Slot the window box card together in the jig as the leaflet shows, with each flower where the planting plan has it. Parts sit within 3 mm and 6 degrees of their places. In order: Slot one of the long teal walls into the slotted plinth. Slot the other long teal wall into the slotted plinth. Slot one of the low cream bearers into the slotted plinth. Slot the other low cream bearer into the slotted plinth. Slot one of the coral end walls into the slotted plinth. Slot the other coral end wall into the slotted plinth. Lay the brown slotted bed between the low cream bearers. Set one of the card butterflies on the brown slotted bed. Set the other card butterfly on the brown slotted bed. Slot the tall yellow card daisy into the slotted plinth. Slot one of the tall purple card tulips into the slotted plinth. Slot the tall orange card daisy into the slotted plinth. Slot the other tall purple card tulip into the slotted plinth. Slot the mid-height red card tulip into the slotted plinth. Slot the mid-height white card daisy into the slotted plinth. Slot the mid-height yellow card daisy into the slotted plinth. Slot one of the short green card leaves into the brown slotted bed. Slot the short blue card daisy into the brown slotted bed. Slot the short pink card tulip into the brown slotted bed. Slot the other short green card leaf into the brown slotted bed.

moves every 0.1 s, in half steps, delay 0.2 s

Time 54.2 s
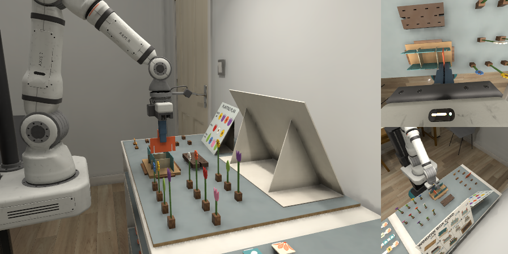C512 R475562474501600500530500405001e401448466

R500502500
hold
hold
hold
R500504500
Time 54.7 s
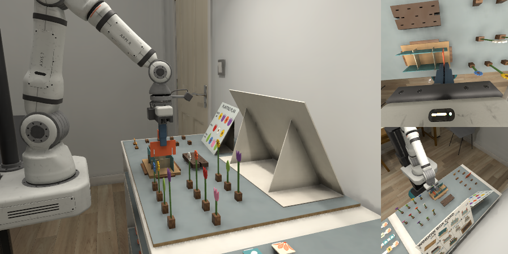C512 R476564473500600500529500404001e403448466

R500508500
R500510500
R500510500
R500516500
R500522500
R500524500
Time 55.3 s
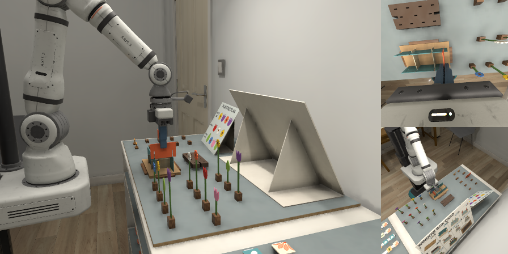C512 R476566473500600500529500404001e404448466

R500522500
R500518500
R500516500
R500518500
R500524500
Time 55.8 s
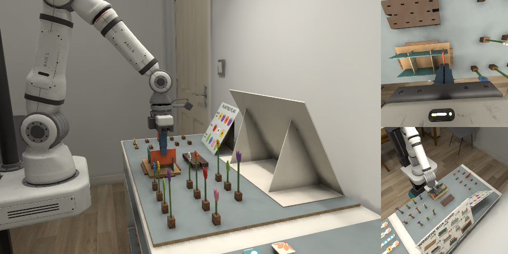C512 R476572473500600500529500404001e408449466

R500524500
R500518500
R500512500
R500506500
hold
